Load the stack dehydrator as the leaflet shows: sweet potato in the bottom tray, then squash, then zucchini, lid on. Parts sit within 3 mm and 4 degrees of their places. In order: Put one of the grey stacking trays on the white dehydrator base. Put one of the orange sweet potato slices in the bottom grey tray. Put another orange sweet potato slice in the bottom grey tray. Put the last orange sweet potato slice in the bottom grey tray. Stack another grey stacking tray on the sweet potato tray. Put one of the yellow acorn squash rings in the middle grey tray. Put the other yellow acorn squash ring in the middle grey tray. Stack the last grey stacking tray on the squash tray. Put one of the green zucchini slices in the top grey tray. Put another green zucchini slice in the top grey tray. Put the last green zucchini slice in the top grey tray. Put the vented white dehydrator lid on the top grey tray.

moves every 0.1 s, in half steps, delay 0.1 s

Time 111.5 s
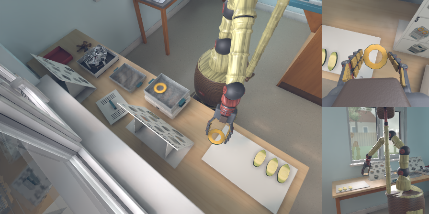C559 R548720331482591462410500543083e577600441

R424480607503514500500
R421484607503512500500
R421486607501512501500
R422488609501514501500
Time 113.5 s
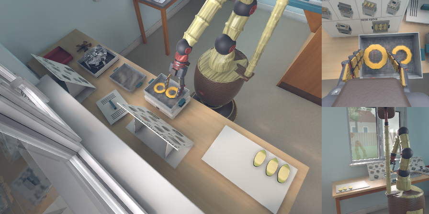C559 R494718403471590469426500567083e584595473

R498542504
R500538503
R503530503
R503520503
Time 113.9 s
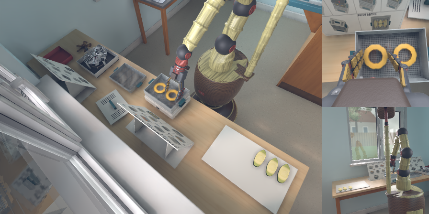C559 R494727403470591469426499568083e579597470

R501510504
hold
hold
hold
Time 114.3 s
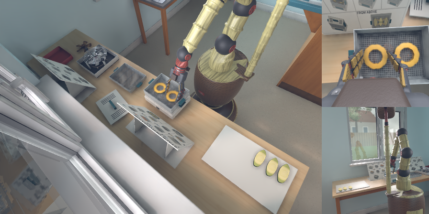C559 R494729403471590469426499568083e578597469

R501498501
hold
R501498501500498500505
hold
R500498503500500500500
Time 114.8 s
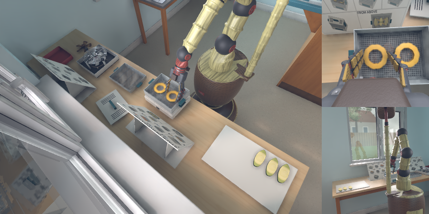C559 R494729403471591469426499567083e578597469

hold
hold
hold
hold
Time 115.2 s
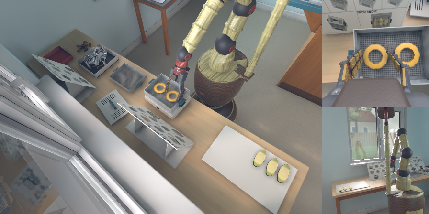C559 R494729403471591469426499567088e578597469

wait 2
R500470503
R498442504500502500460
R489416512500506500460
R480414526500512497460
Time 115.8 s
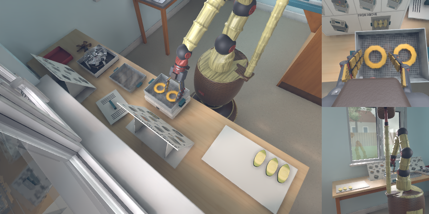C559 R494724403471590469426499568088e581596471

R459426550502528493500
R440450571504542489500
R428472585505550488460
R424482589505552490460
